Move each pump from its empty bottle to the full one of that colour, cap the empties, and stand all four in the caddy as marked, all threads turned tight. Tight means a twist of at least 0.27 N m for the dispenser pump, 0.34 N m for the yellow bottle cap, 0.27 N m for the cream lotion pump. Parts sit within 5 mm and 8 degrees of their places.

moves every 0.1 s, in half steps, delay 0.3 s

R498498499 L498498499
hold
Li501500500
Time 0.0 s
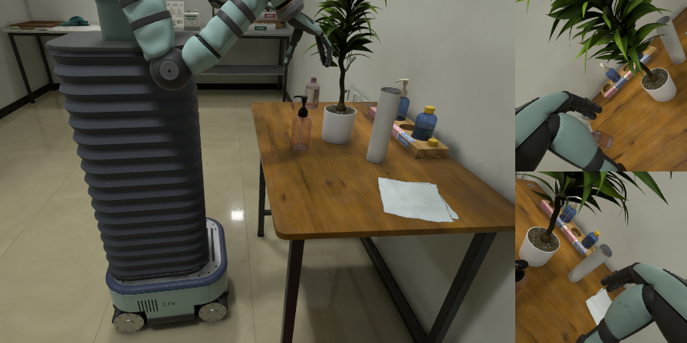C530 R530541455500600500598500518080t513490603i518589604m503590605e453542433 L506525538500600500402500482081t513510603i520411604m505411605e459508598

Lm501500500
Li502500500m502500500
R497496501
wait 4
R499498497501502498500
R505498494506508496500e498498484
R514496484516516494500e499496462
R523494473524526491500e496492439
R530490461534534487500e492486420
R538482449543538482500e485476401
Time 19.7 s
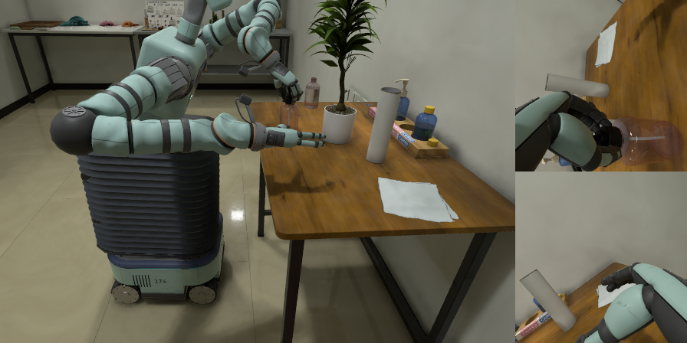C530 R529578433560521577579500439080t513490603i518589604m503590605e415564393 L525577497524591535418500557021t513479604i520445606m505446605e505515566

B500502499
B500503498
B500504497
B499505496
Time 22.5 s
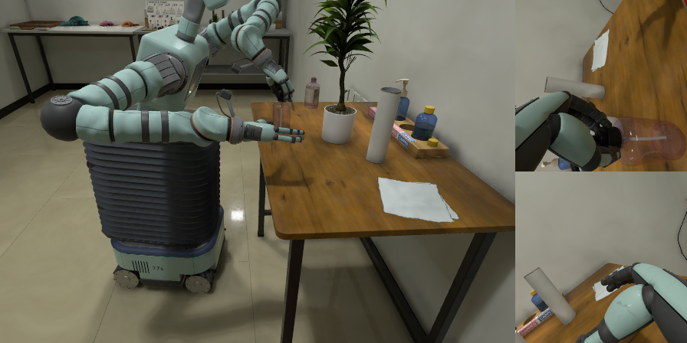C530 R518579439567521571573500431080t513490603i518589604m503590605e400564410 L519577503527590533424500565021t512479604i520445606m505445605e506515574

B499510492
B499510492
B498510493
B498510493
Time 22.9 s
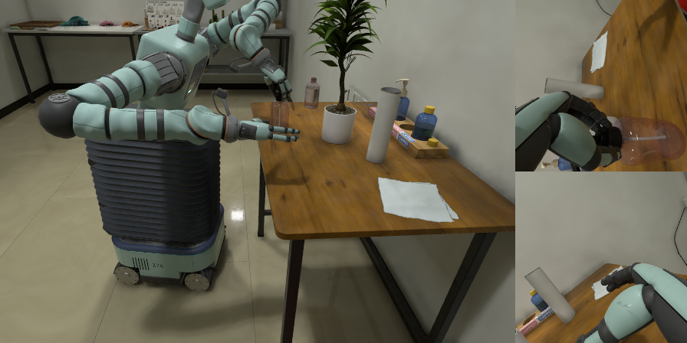C530 R515578441569521570571500430080t513490603i518589604m503590605e396564414 L518577504528590532425500567021t512479605i520445606m506446605e506515576

Lt503478493m499510496 B499509493
B499508493
B498507494
B499506495
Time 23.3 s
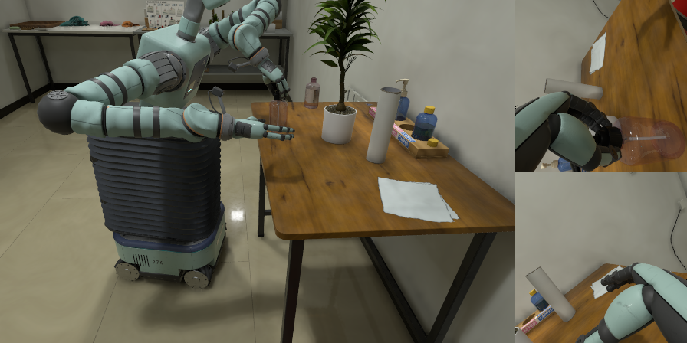C530 R512578443570521568570500428080t513490603i518589604m503590605e393564418 L516577506529590531427500568021t513479605i520445606m506446605e506515578

B499505496
B499504497
hold
hold
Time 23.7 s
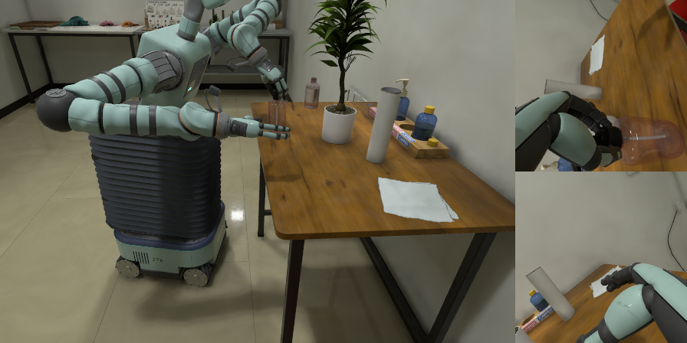C530 R510579444571521567568500427080t513490603i518589604m503590605e391564421 L516577507529590531428500569021t513479605i520445606m505446605e507515579

B500501499
B500503498
B499504497
B499505496
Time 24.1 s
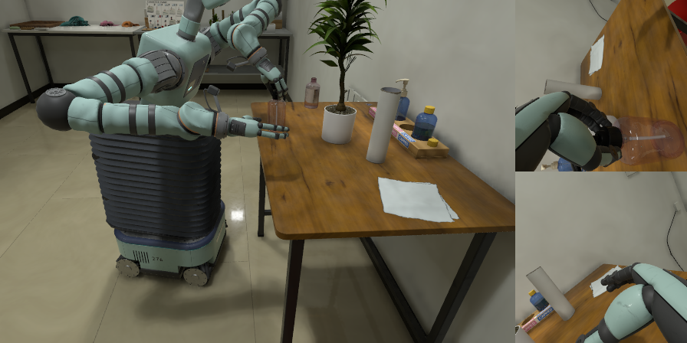C530 R510579444572521567568500427080t513490603i518589604m503590605e390564422 L515577507529590531428500570021t513479605i520445606m505446605e507515579

B499507495
B499508494
B499508493
B498509493
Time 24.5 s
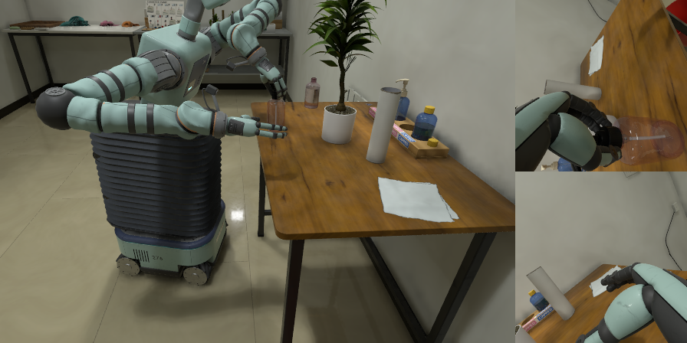C530 R509579445572521566567500426080t513490603i518589604m503590605e389564425 L515577508530590530429500570021t513479605i520445606m505446605e507515581

B498510493
B499510492
B499510492
B498510493
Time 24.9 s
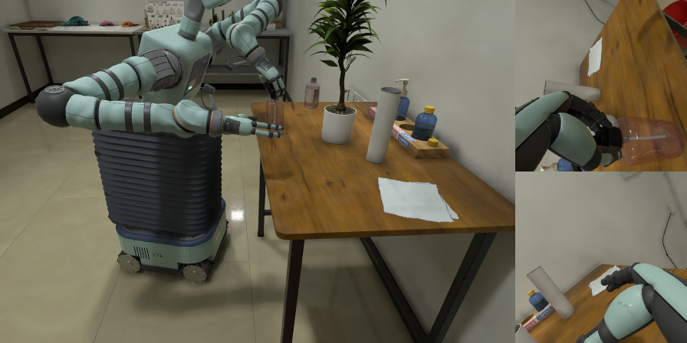C530 R506579447574521564566500425080t513490603i518589604m503590605e386564429 L514577510530590530431500572021t513479605i520445606m505446605e507515582

B498509493
B499508493
B499507494
B499506495
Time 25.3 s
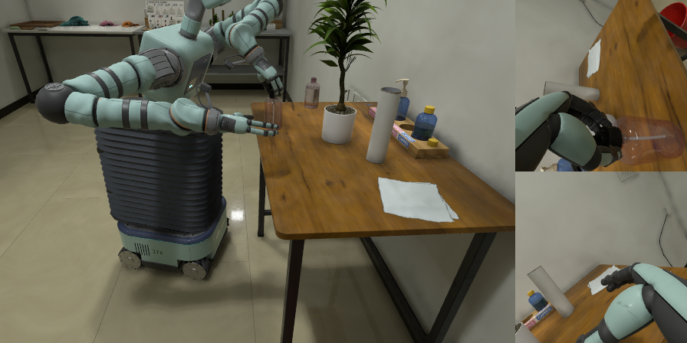C530 R504578449575521563564500423080t513490603i518589604m503590605e383564434 L512577512531591529432500574021t513479605i520445606m505446605e508515584

B499505496
B499504498
B500502499
hold
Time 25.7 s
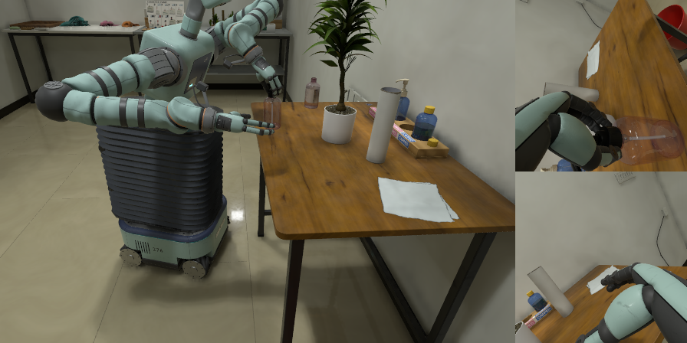C530 R502579450576521561563500422080t513490603i518589604m503590605e381564437 L512577513532590529434500575021t513479605i520445606m505446605e508515585

B500501499
B499503498
B499504497
B499505496
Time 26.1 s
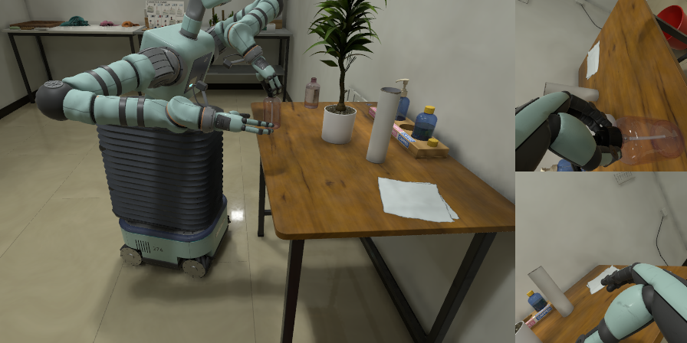C530 R502579450576521561562500422080t513490603i518589604m503590605e380564438 L512577513532590529434499575021t513479605i520445606m505446605e509515586

B499507495
B499508494
B499508493
B498509493
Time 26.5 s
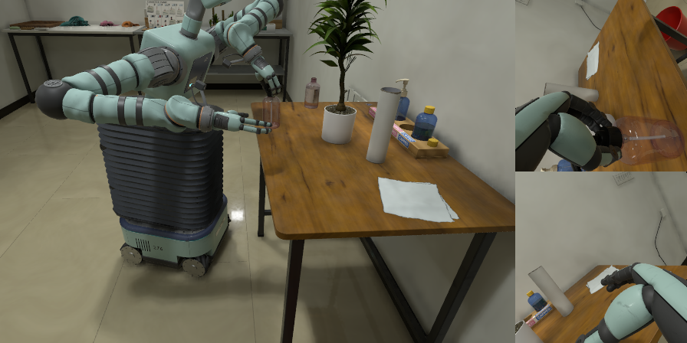C530 R500579451577521560561500421080t513490603i518589604m503590605e379564440 L511577514532590528435500576021t513479605i520445606m505446605e509515587

B498510493
B499510492
B499510492
B498509493
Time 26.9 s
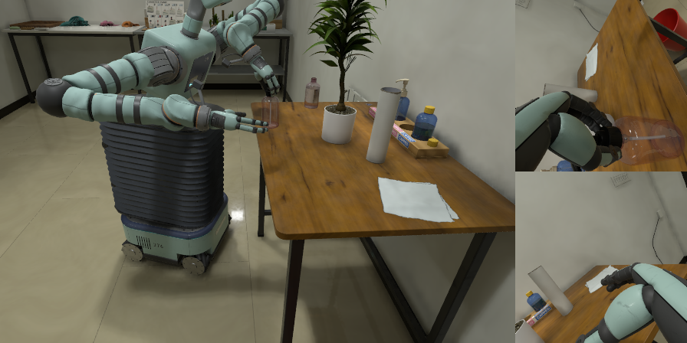C530 R498579453578521558560500420080t513490603i518589604m503590605e376564445 L510577516533590527436500577021t513479605i520445606m505446605e509515589

B498509493
B499508493
B499507494
B499507495
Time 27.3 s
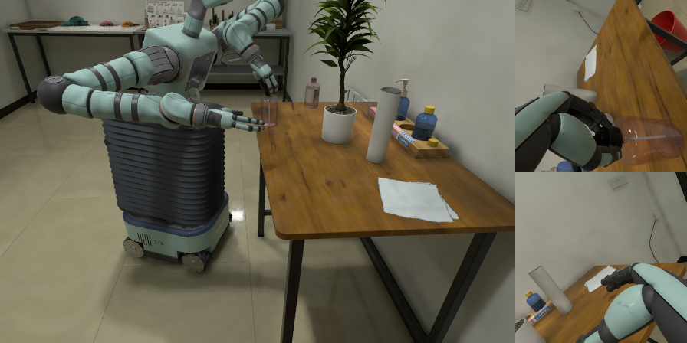C530 R495579456580521557558500418080t513490603i518589604m503590605e373564450 L509577518533590527438500579021t513479605i520445606m505446605e510515590

B499505496
B499503498
B500502499
hold
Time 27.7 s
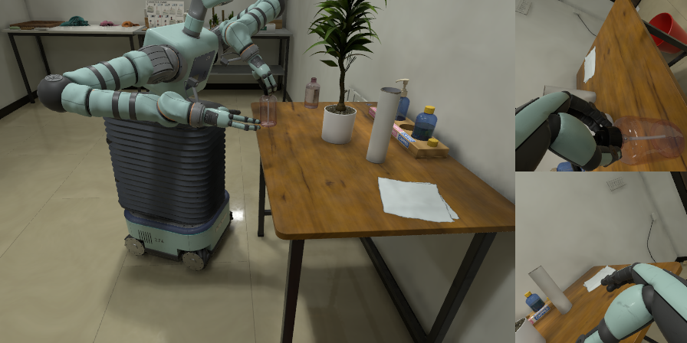C530 R494578457581521555556500417080t513490603i518589604m503590605e372564453 L508577519534591526439500580021t513479605i520445606m505446605e510515591

B500501499
B499503498
B499504497
B499505496
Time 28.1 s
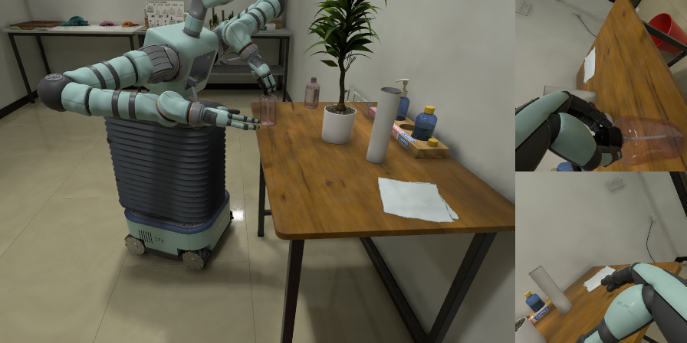C530 R493579457581521555556500417080t513490603i518589604m503590605e371564454 L508577519534590526440500580021t513479605i520445606m505446605e511515592

B499507495
B499508494
B499508493
B498509493
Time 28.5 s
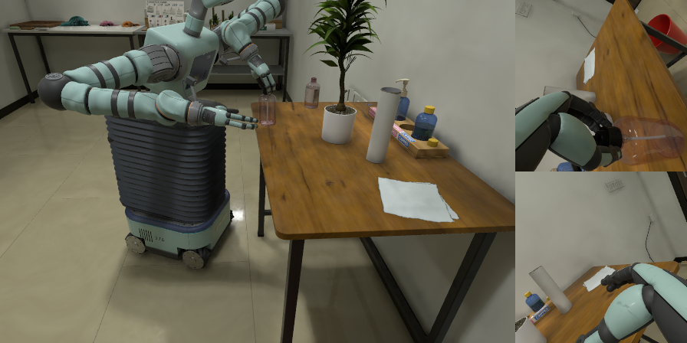C530 R492579459582521554555500417080t513490603i518589604m503590605e370564457 L508577520534590526441500580021t513479605i520445606m505446605e511515593

B498510493
B498510492
B499510492
B499509493
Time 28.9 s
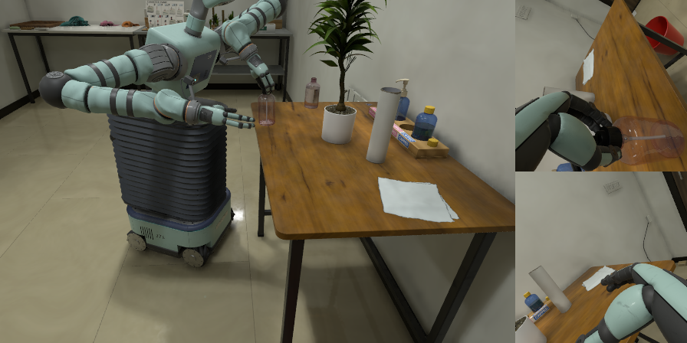C530 R490579461583521552553500415080t513490603i518589604m503590605e368564462 L507577522535590525442500582021t513479605i520445606m505446605e512515595

B498509493
B498509493
B499507494
B499506495
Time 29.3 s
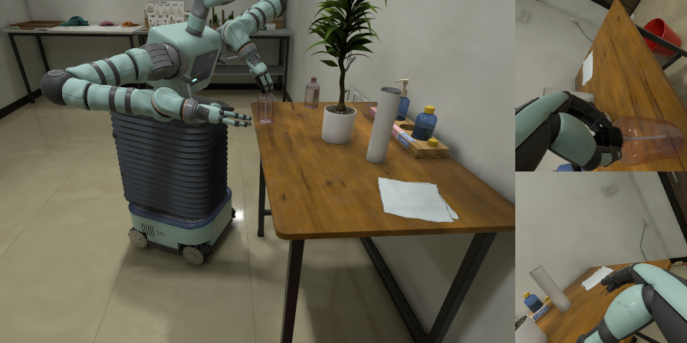C530 R487579463584521550551500414080t513490603i518589604m503590605e366564467 L506577524535591524444499583021t513479605i520445606m505446605e512515596

B499505496
B500504497
hold
B500501500
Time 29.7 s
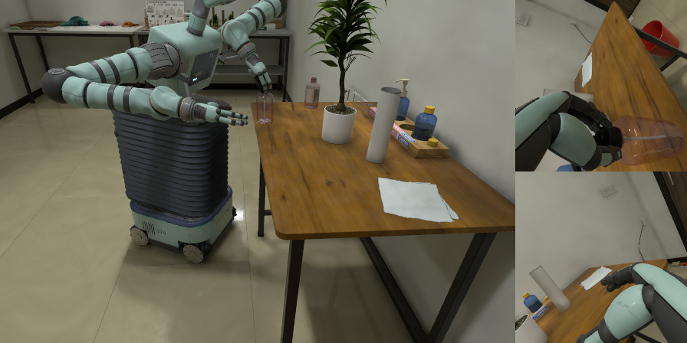C530 R486579465585521549550500413080t513490603i518589604m503590605e364564470 L505577525536591523446500584021t513479605i520445606m505446605e513515597

B499501499
B499502498
B500504497
B499505496
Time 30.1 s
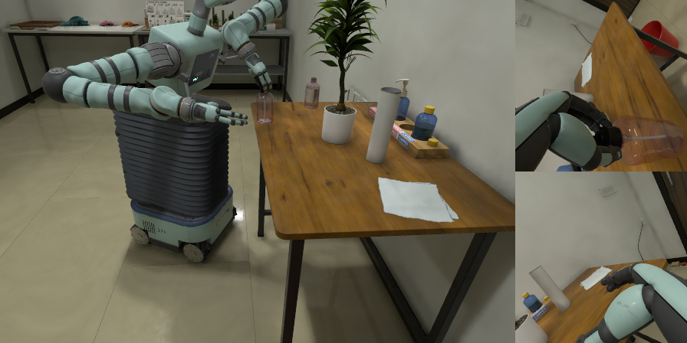C530 R485579465585521549550500413080t513490603i518589604m503590605e364564471 L505577526536591523446500584021t513479605i520445606m505446605e513515598

B499506495
B499508494
B499509494
B498509493
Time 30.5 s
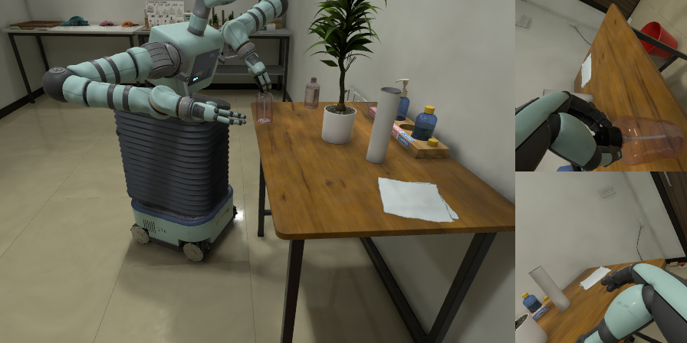C530 R484579466585521548549500413080t513490603i518589604m503590605e363564474 L505577527536591523447500585021t513479605i520445606m505446605e514515599

B498509492
B498510492
B499510493
B499510493
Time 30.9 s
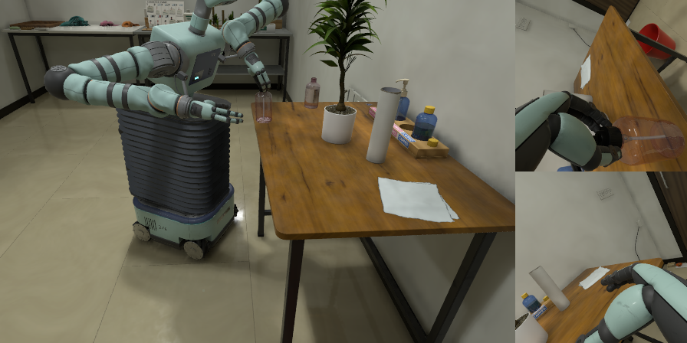C530 R482578469586521546547500412080t513490603i518589604m503590605e361564479 L504577529536591522449500586021t513479605i520445606m505446605e514515600

B498509493
B498508493
B499508494
B499507495
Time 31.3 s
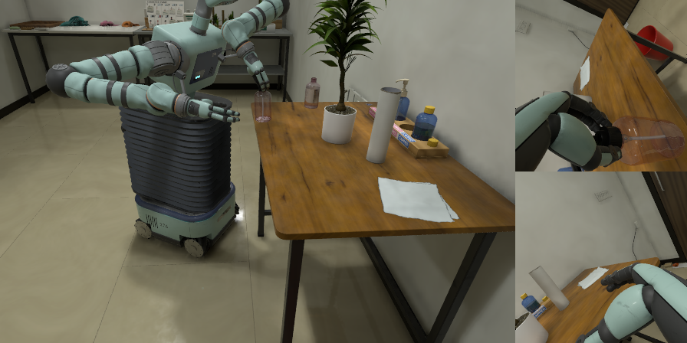C530 R480579471587521544545500411080t513490603i518589604m503590605e359564484 L503577531537591521451500587021t513479605i520445606m505446605e515515602

B499505496
B500503497
B500502498
hold
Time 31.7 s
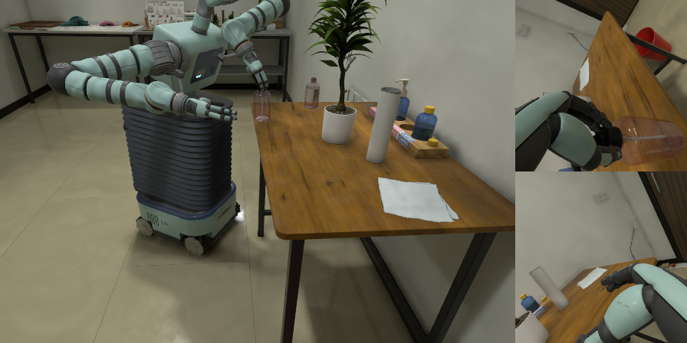C530 R479578473588521542543500410080t513490603i518589604m503590605e358564488 L503577532537591521452500588021t513479605i520445606m505446605e516515603

B500501500
B500502499
B499503497
B499504497
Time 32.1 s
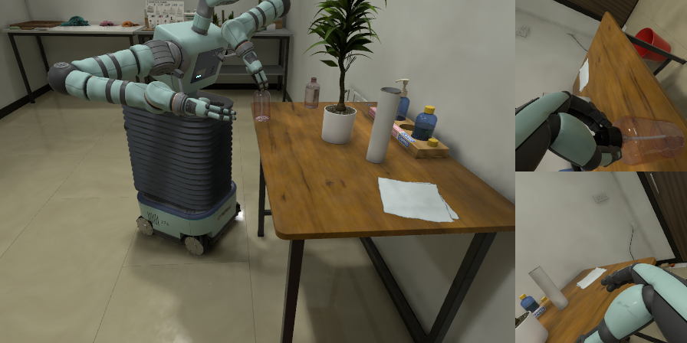C530 R478579473588521542543500410080t513490603i518589604m503590605e358564489 L503577532537590521453500588021t513479605i520445606m505446605e516515603

B499505496
B499507495
B499508494
B499509493
